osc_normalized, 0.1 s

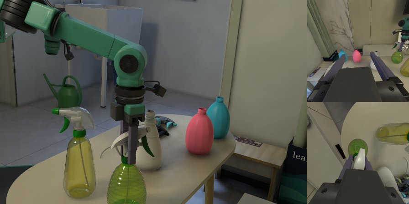R 454 -559 154, 1 0 -100, -27 96 0, 30. L 448 -76 329, 80 -58 -17, -59 -81 0, 80. Camera 325 -1291 533, 23 92 -31, 97 -22 6

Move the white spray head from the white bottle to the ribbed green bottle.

[0.001, -0.003, 0.000, 0.003, 0.003, -0.061, 0.96, 0.000, 0.000, 0.000, 0.000, 0.000, 0.000, -1.00]
